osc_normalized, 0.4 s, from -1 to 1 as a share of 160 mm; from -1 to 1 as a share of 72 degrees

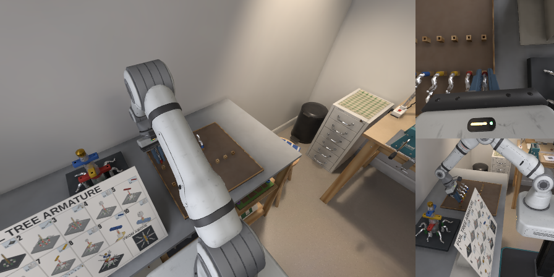R 560 -35 75, -46 -2 -89, -4 100 0, 13. Base. Camera -11 104 781, 57 -39 -72, -57 -82 0

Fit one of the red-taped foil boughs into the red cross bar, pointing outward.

[0.140, 0.279, 0.134, -0.014, -0.023, -0.335, 0.78, 0.000, 0.000, 0.000]
